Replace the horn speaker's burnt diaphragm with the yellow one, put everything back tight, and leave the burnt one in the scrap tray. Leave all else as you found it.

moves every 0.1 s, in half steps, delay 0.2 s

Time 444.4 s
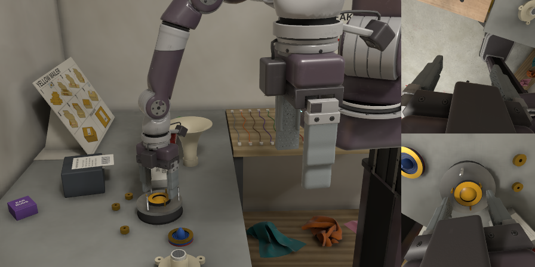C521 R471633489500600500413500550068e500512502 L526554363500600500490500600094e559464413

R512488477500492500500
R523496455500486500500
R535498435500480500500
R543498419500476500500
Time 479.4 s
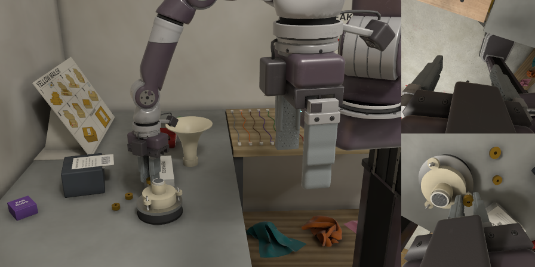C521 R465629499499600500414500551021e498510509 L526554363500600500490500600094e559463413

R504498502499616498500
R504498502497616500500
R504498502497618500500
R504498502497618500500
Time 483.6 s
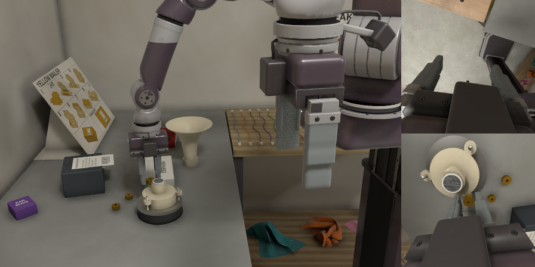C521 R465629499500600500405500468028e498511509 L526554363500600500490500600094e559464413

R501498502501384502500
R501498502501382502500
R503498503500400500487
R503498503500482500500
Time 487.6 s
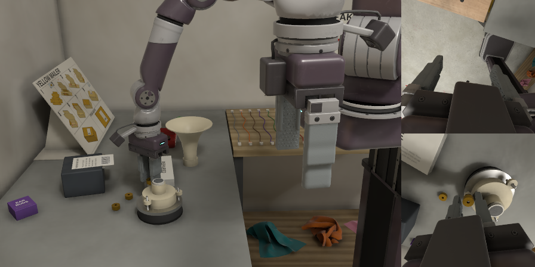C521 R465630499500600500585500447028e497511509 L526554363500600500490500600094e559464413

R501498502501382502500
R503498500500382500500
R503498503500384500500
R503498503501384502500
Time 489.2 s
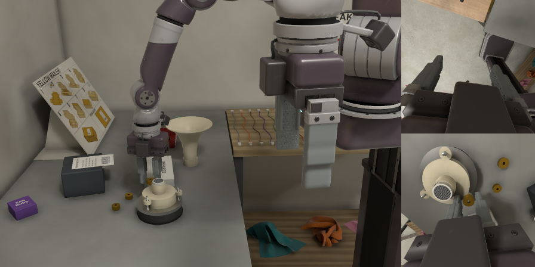C521 R465630499500600500401500512028e498511509 L526554363500600500490500600094e559464413

R503500503500400500487
R503498503500482500500
R501498502500570500500
R501498502500610500500
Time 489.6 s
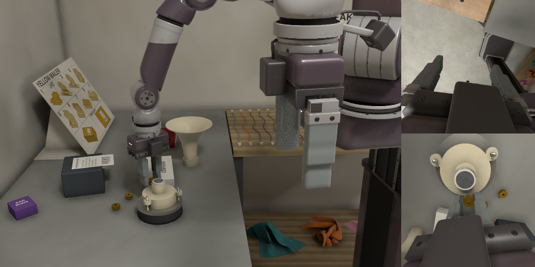C521 R465630499500600500418500443026e497511509 L526554363500600500490500600094e559464413

R501498502499618498500
R503498503497618500494
R503498503500618500500
R501498502499618498500
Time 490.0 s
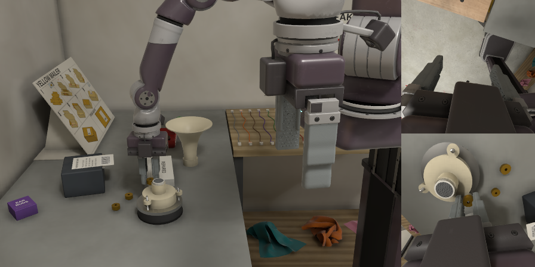C521 R465630499500600500402500519020e497511509 L526554363500600500490500600094e559463413

R503498500497616500500
R503498500497616500500
R503498500499612498500
R503498500499590498500
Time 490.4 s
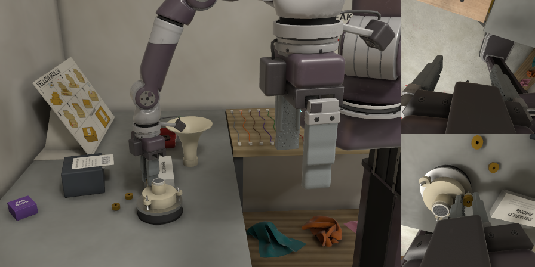C521 R465630499500600500453500588020e497511509 L526554363500600500490500600094e559463413

R503498500497566500500
R503498500498554501500
R503498500498552501500
R503498500497554500500
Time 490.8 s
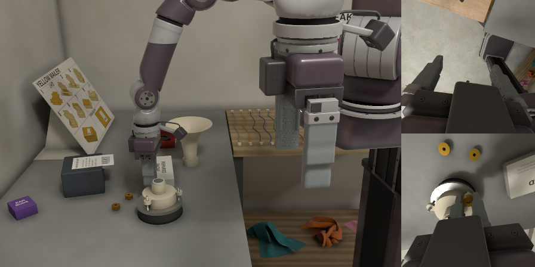C521 R465630499500600500515500599020e497511509 L526554363500600500490500600094e559463413

R503498500497554500500
R503498500499552498500
R503498500500552500500
R503498500498554501500
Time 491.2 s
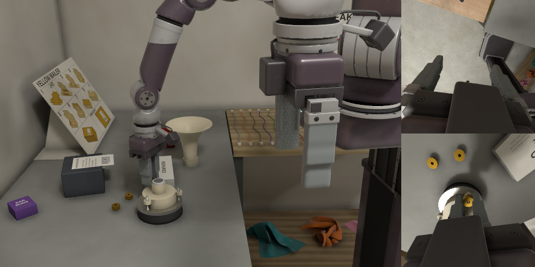C521 R465630499500600500553500585020e497511509 L526554363500600500490500600094e559463413

R503498500498554501500
R503498500497554500500
R503498500497550500500
R503498500500538500500
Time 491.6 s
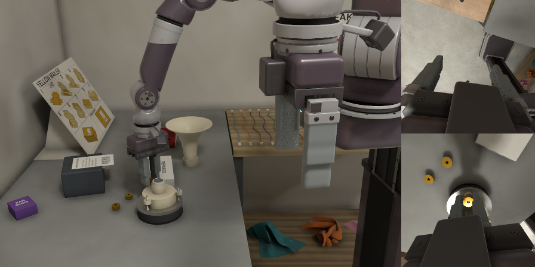C521 R465630499500600500582500557020e497511509 L526554363500600500490500600094e559463413

R501498502500498500500
hold
hold
hold
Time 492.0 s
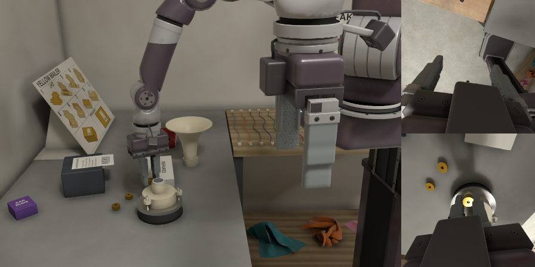C521 R465630499500600500589500545020e497511509 L526554363500600500490500600094e559463413

hold
R501498502500498500510
R501498502500498500508
hold
R501488502500488500500
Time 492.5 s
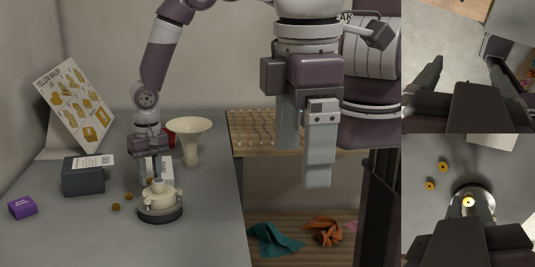C521 R465630499500600500589500546030e497511509 L526554363500600500490500600094e559464413

R501474502500474500500
R504464502500446500500
R504462502500416500500
R493472501501400502500
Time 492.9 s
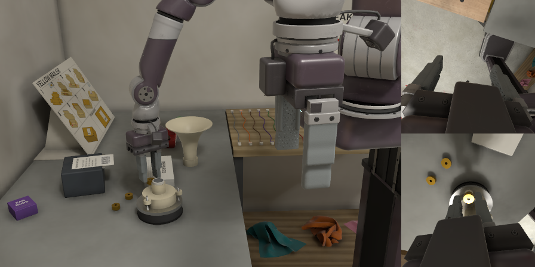C521 R465627499500600500584500554028e498509509 L526554363500600500490500600094e559464413

R479486496501392502500
R465496492500388500500
R451500491500388500504
R444508489501388502500
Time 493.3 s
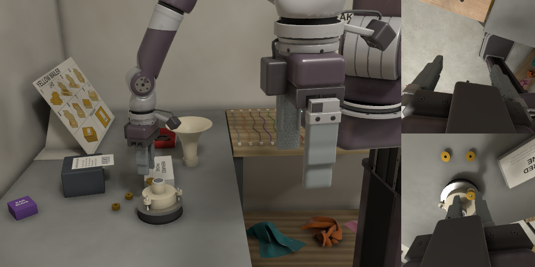C521 R463621498500600500527500596028e499505509 L526554363500600500490500600094e559464413

R443522487501388502500
R443546487501392502500
R450570489501398502500
R465570492500418503500
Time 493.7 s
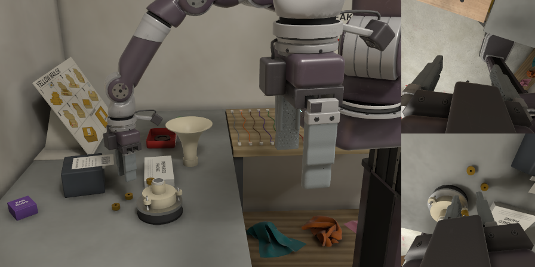C521 R449625495500600500436500577032e494514508 L526554363500600500490500600094e559463413

R482550497500444503500
R493526501500470503500
R500508500
hold
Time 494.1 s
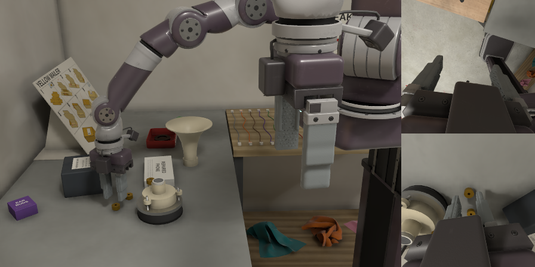C521 R442638493501600500406501535032e490532507 L526554363500600500490500600094e559463413

hold
R501504502
R500510503
R500518503
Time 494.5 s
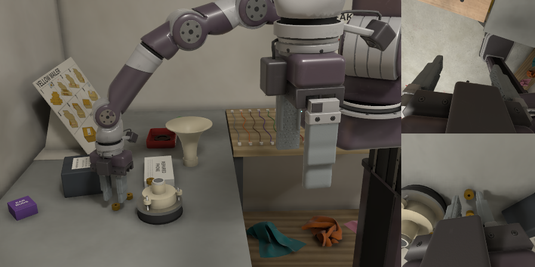C521 R442639493500600500405500531032e490533507 L526554363500600500490500600094e559463413

R501524502
R501522502
R501514502
hold
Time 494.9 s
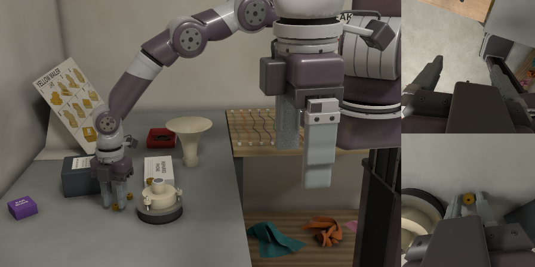C521 R442644493500600500405500531032e490537507 L526554363500600500490500600094e559463413

R501500502
hold
hold
R503498503500500500483
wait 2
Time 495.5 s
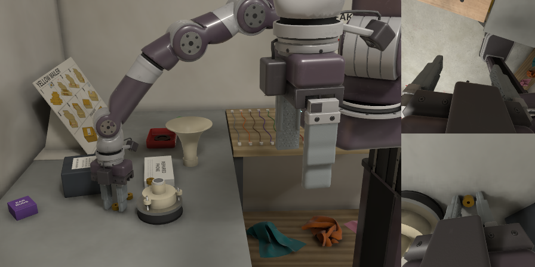C521 R442645493500600500405500531032e490540507 L526554363500600500490500600094e559463413

hold
R501496502498498501500
R501486502498486501493
R503468500500470500504
R511442501502446499500
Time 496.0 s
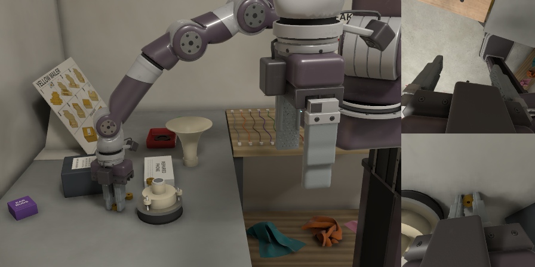C521 R442645493500600500405500531021e490539508 L526554363500600500490500600094e559463413

R523420500501422502500
R550412495501408502500
R575418494502400499500
R592440492503398497500
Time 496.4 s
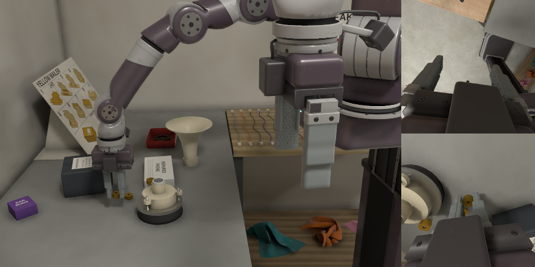C521 R444634493499600500400499491021e491526507 L526554363500600500490500600094e559463413

R601466491503398497500
R603486491502398499500
R602498489502398499500
R591504491502402499500
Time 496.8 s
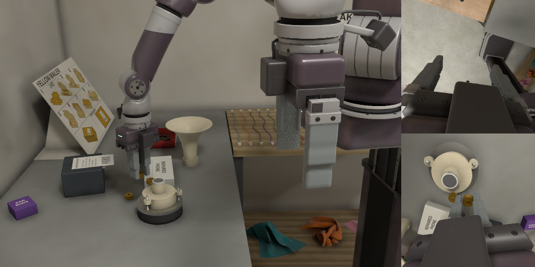C521 R462621491499600500435499424021e500505505 L526554363500600500490500600094e559464413

R572506493500412497500
R544506497500436497500
R521504501500460500500
R508502501500480500500
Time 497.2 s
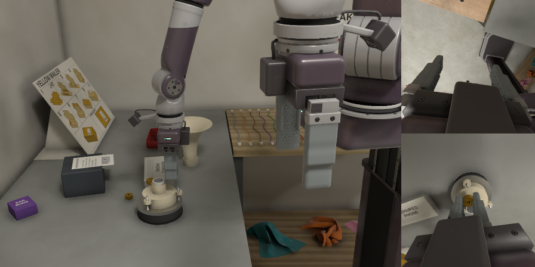C521 R481621489499600500502500400021e507499502 L526554363500600500490500600094e559464413

hold
hold
R503498503
hold
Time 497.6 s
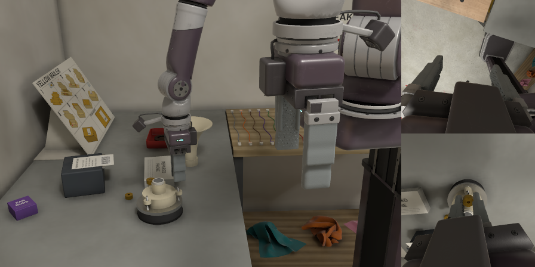C521 R484622489500600500521500402021e508500501 L526554363500600500490500600094e559464413

hold
R501502502
R500506503
R500514503
R501520502
R501522502
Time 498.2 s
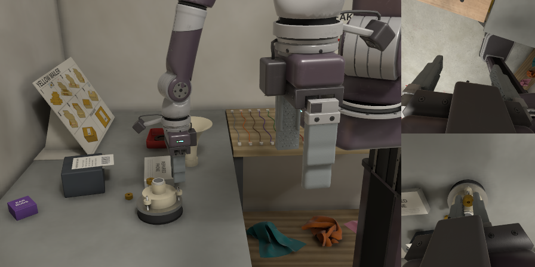C521 R483623489500600500521500402021e508500501 L526554363500600500490500600094e559464413

R503522503
R503516503
R503510503500508500500
R503504503500550500500
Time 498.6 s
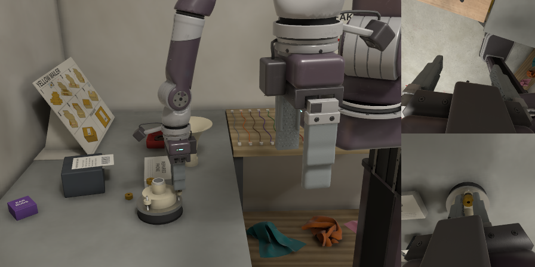C521 R483628489500600500521500402021e506505500 L526554363500600500490500600094e559464413

R503502503500594500500
R503502503499612498500
R503502503499616498500
R503502503499618498500
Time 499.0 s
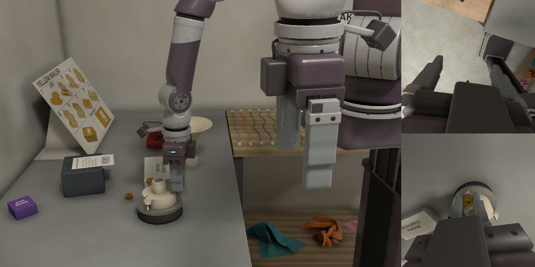C521 R483629489499600500484500401021e506506500 L526554363500600500490500600094e559463413

R503502503497618500500
R503502503497618500500
R504502505499618498500
R504500505499616498500
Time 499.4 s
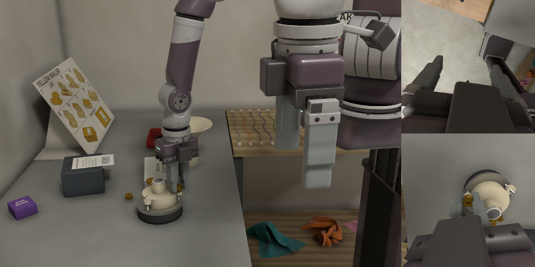C521 R483629488499600499408499460021e506506500 L526554363500600500490500600094e559464413

R504500505499616498500
R504500505499618498500
R504500505499618498504
R504500505499616498500
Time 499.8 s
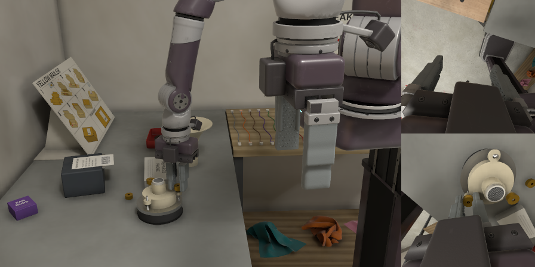C521 R483629489499600500411499546020e505506500 L526554363500600500490500600094e559464413

R504500505499616498500
R504500505499618498500
R504500505499618498500
R504500505497616500500
